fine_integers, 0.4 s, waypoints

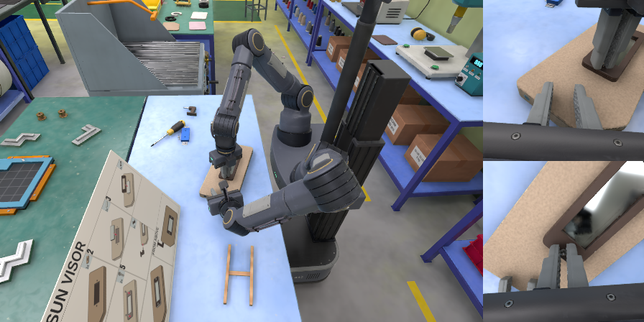R 387 110 45, 0 0 -100, -88 -48 0, 7. L 420 183 36, 25 -87 -42, -96 -28 0, 24. Camera 415 802 787, -9 -71 -70, -100 9 4
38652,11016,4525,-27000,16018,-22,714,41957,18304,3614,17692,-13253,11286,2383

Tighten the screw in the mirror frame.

38635,11036,4476,-17163,26309,-38,31,41934,18347,3351,17788,-13285,11183,2383
